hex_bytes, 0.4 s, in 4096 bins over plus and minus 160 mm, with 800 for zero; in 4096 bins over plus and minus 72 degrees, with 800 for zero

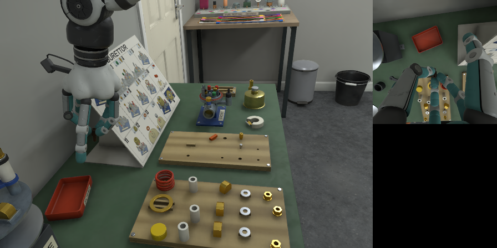R -216 301 507, -21 98 2, 93 19 32, 7, tips 0 -13 145, 89 -29 146, 7 8 145, -7 9 144, -89 -29 145. Base. Camera 492, -4 51 86, 100 7 0

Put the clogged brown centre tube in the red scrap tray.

7A850BB8B84281687AFFF8008008008008008008057E88037F17F6810800800800800800800
